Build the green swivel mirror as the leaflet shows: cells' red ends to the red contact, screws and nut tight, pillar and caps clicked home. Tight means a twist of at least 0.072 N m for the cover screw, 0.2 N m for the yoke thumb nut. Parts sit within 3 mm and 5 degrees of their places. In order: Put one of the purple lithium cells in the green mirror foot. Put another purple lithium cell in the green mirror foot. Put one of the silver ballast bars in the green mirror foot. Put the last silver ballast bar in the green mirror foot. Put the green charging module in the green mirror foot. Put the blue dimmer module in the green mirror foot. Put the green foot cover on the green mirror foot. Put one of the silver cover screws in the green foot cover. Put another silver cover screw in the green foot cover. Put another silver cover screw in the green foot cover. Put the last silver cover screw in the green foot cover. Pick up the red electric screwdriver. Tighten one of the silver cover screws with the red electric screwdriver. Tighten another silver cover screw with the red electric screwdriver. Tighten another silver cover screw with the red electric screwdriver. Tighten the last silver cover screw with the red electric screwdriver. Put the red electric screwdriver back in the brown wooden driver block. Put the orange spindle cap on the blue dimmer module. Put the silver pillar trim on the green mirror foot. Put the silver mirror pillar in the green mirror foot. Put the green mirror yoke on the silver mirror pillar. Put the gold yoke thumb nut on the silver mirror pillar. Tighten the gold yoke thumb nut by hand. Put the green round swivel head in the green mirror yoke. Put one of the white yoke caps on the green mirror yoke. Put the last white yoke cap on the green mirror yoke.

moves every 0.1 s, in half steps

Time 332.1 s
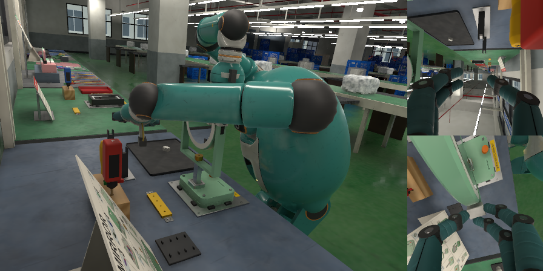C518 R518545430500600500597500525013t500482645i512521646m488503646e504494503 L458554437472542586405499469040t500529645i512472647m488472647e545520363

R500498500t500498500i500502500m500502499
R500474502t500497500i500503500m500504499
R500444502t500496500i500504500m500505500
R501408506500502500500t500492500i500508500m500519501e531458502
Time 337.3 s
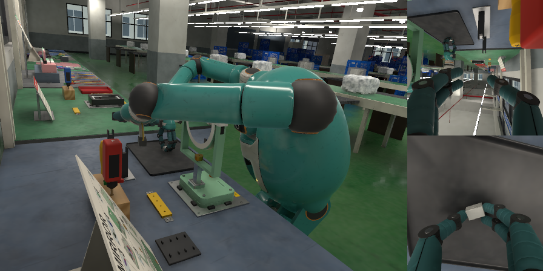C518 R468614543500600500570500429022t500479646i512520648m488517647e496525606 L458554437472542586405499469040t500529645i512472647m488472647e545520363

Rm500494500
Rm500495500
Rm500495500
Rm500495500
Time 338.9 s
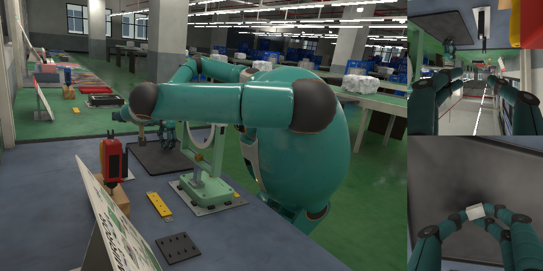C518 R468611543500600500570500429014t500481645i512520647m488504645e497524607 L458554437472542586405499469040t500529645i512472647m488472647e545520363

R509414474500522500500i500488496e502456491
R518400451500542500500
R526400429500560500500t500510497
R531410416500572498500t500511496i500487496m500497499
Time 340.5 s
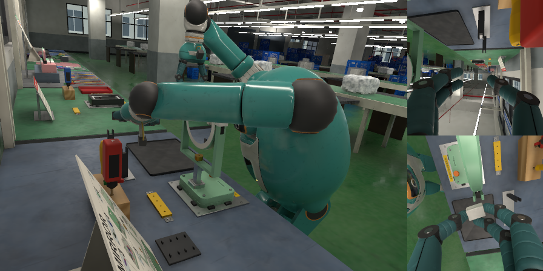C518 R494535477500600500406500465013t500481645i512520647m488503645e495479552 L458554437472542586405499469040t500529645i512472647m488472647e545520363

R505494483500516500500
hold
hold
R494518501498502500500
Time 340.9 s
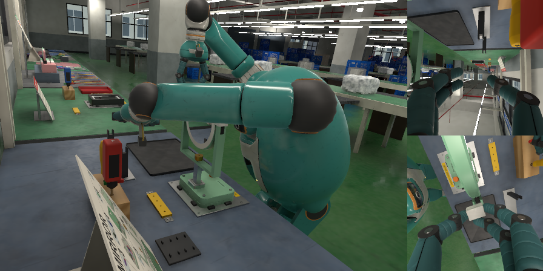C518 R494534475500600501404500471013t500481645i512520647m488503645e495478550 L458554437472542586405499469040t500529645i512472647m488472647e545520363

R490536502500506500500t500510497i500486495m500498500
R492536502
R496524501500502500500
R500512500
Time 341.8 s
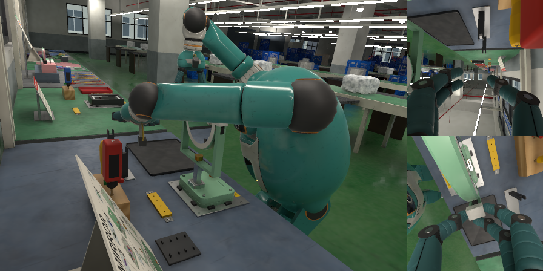C518 R493542475500600500403500475013t500481645i512520647m488504646e493481550 L458554437472542586405499469040t500529645i512472647m488472647e545520363

R500510500
R500510500
R500510500
R500510500
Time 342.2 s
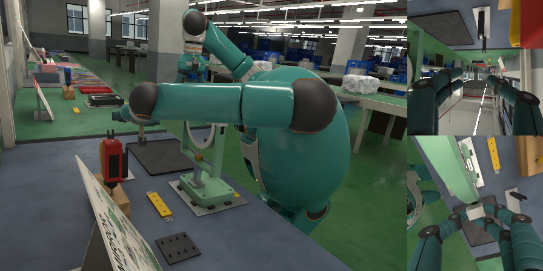C518 R493544475500600500403500475013t500481645i512520647m488504646e493481550 L458554437472542586405499469040t500529645i512472647m488472647e545520363

hold
R500502500
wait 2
R500502500
R500506500
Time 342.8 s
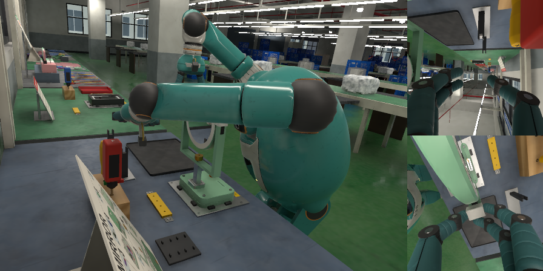C518 R493545475500600501403500475013t500481645i512520647m488504646e492482550 L458554437472542586405499469040t500529645i512472647m488472647e545520363

R500508500
R500508500
R500506500
R500508500
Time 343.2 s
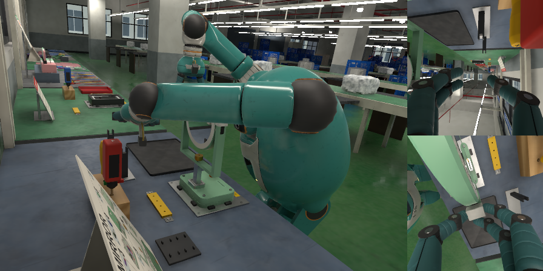C518 R493546475500600500403500475013t500481645i512520646m488503645e492482550 L458554437472542586405499469040t500529645i512472647m488472647e545520363

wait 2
R500504500t500507497i500489496m500499499
R500500500t500503499i500496499
Rt500499500i500501500m500501500
R500498500t500498500i500502500m500502500
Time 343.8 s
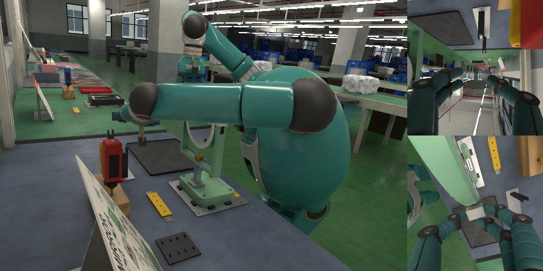C518 R493546475500600500403500475015t500480645i512521646m488504645e492482550 L458554437472542586405499469040t500529645i512472647m488472647e545520363

R500494500t500497500i500503500m500504500e506492499
R500490500t500496500i500504500m500505500
R500492500t500491500i500509500m500519501
Rt500494500i500506500m500520501
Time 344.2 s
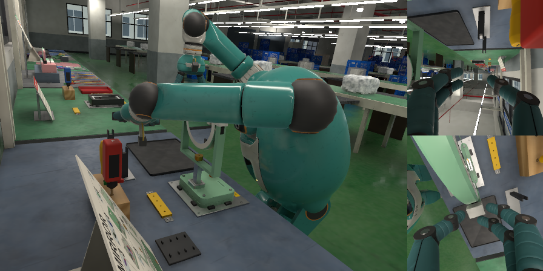C518 R493545475500600501403500475030t500473645i512527647m488515646e493481550 L458554437472542586405499469040t500529645i512472647m488472647e545520363

Rt500497500i500501500m500516501
hold
Rt500504500i500496500m500496500
Rt500505500i500495500m500496500
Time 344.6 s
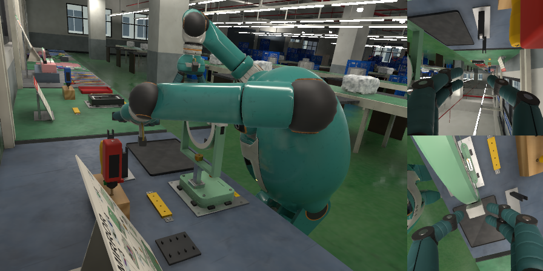C518 R493545475500600501403500475036t500472645i512527647m488525646e493481550 L458554437472542586405499469040t500529645i512472647m488472647e545520363

Rt500505500i500495500m500496500
Rt500505500i500495500m500496500
Rt500505500i500495500m500496500
Rt500505500i500495500m500496500
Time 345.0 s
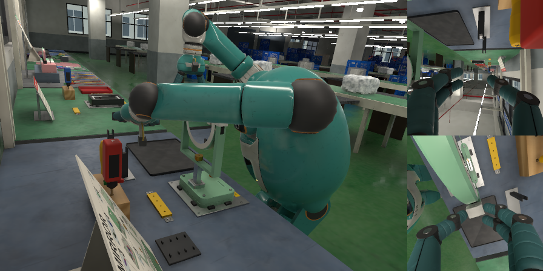C518 R493545475500600500403500475023t500479645i512521647m488519646e493481550 L458554437472542586405499469040t500529645i512472647m488472647e545520363

Rt500499500i500499500m500496500
Rt500499500m500496501
Rm500496501
Rm500495500
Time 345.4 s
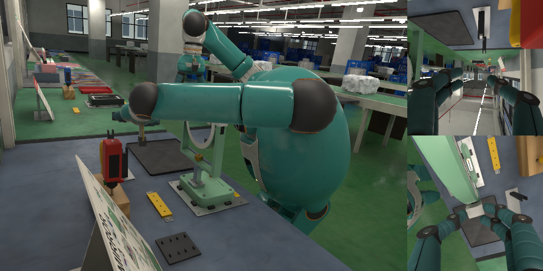C518 R493545475500600500403500475022t500478646i512521647m488514647e493481550 L458554437472542586405499469040t500529645i512472647m488472647e545520363

Rm500494500
Rm500494500
Rm500494500
Rm500494500
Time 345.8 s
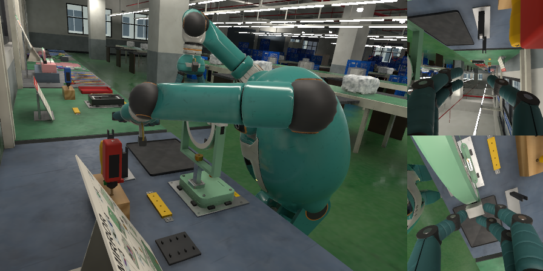C518 R493545475500600500403500475019t500478646i512521647m488508647e493481550 L458554437472542586405499469040t500529645i512472647m488472647e545520363

Rt500507497i500494498m500495497
Rt500515495i500488496m500491495
Rt500519492i500484494m500489493
Rt500517493i500483494
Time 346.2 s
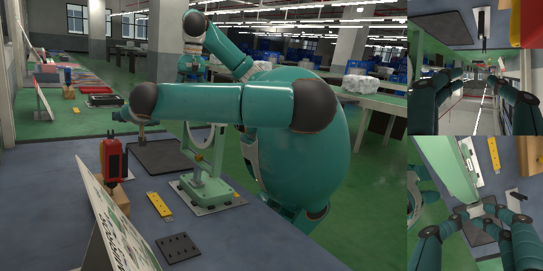C518 R493545475500600501403500475010t500483644i512521647m488500643e493481550 L458554437472542586405499469040t500529645i512472647m488472647e545520363

Ri500481493m500495497
Rt500513495i500482494m500499500
Rt500510496i500485495m500502501
hold
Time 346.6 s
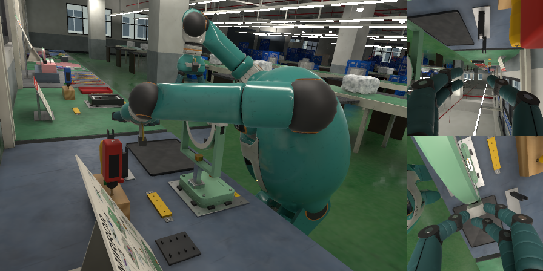C518 R493545475500600501403500475011t500483644i512521647m488501643e493481550 L458554437472542586405499469040t500529645i512472647m488472647e545520363

R500504500
R500508500
R500510500
R500512500t500512496i500483494m500498500
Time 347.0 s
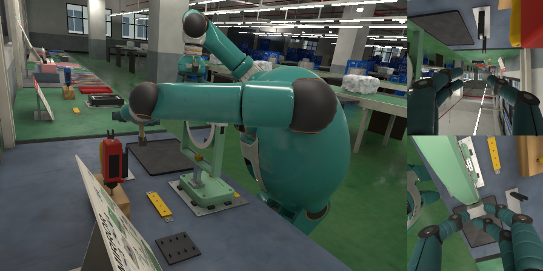C518 R493545476499600500403499475011t500483644i512521647m488501643e492481550 L458554437472542586405499469040t500529645i512472647m488472647e545520363

R498516500t500514495i500481494m500497500
R498518500t500515494i500480493m500496499
Rt500516494m500497499
R500514498m500498499
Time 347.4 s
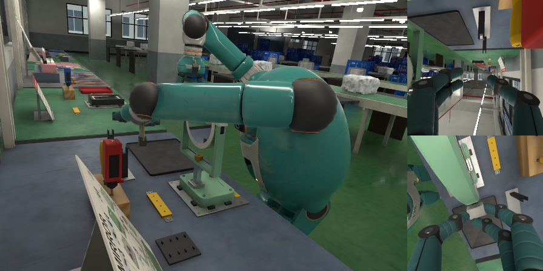C518 R493546476499600500403499475010t500483644i512521646m488499643e492482550 L458554437472542586405499469040t500529645i512472647m488472647e545520363

R500514498
hold
Rt500512496i500485496m500499500
R500508498t500504499i500495499
R500502498t500499500i500501500m500501500
R500502498t500498500i500502500m500502500
R500500498t500497500i500503500m500504500
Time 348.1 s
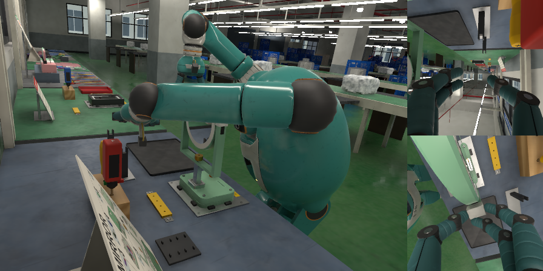C518 R493546476500600500403500474013t500481644i512523646m488500643e492482550 L458554437472542586405499469040t500529645i512472647m488472647e545520363

R500484500t500496500i500504500m500505500
R499468504t500486500i500511500m500522502
R490464531t500485501i500512500m500531503
R480468561t500491501i500507500m500526503e509492561
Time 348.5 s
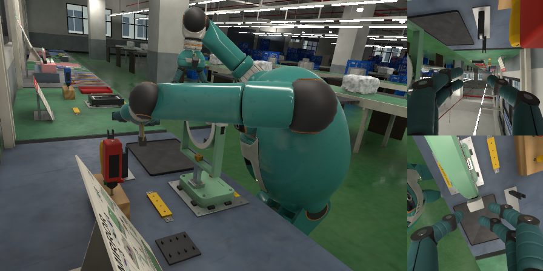C518 R492540478499600501403500474038t500469645i512532647m488518645e493481553 L458554436472542586405499469040t500529645i512472647m488472647e545520363

R474474581i500501500e510496576
R475482583e508504578
R479488566e509506561
R487494544t500499500
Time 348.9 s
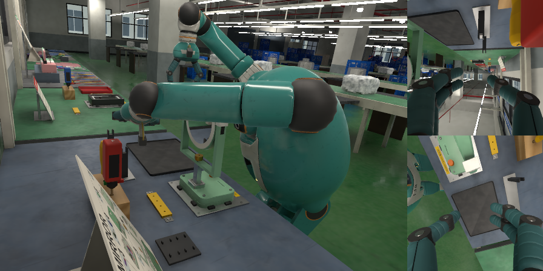C518 R487536495499600500403499474049t500467645i512533647m488533647e495481569 L458554437472542586405499469040t500529645i512472647m488472647e545520363

R494496520
R499498504
hold
hold
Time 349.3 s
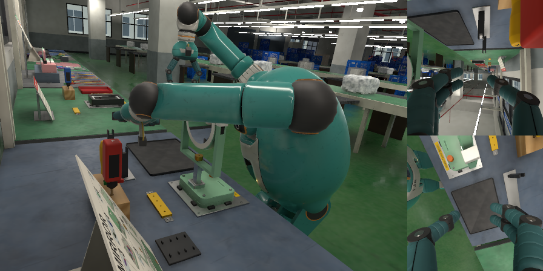C518 R486535497499600500403499474050t500466645i512533647m488533647e496481571 L458554437472542586405499469040t500529645i512472647m488472647e545520363

R498500500
hold
hold
hold
